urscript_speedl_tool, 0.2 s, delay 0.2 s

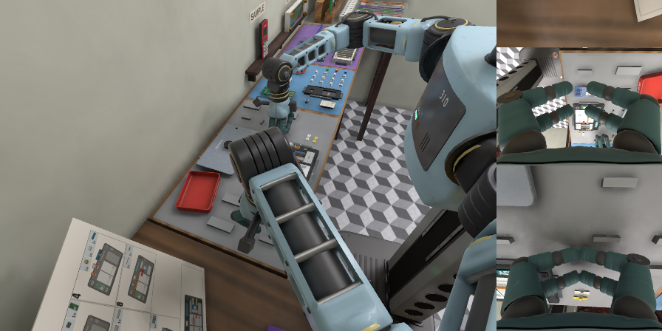R 86 586 696, 10 99 -9, 39 4 92, 0, tips 19 -7 108, 19 7 108, -19 7 108, -19 -7 108. L 16 455 260, 6 99 12, -91 0 41, 16, tips 19 16 109, 19 -16 109, -19 -16 109, -19 15 109. Base. Camera 586, -4 73 68, 100 5 0

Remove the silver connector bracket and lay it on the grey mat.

speedl(in_tool([0.000, 0.000, 0.000, 0.00, 0.00, 0.00]), a=5) # right
rq_move(224) # right
set_thumb([0.000, -0.016, 0.000]) # right
set_index([0.000, 0.016, 0.000]) # right
set_middle([0.000, 0.022, 0.002]) # right
set_ring([0.000, -0.016, 0.000]) # right
speedl(in_tool([0.000, 0.000, 0.000, 0.00, 0.00, 0.00]), a=5) # left
rq_move(219) # left
set_thumb([0.000, 0.000, 0.000]) # left
set_index([0.000, 0.000, 0.000]) # left
set_middle([0.000, 0.000, 0.000]) # left
set_ring([0.000, 0.000, 0.000]) # left
set_base([0.000, 0.000, 0.00])
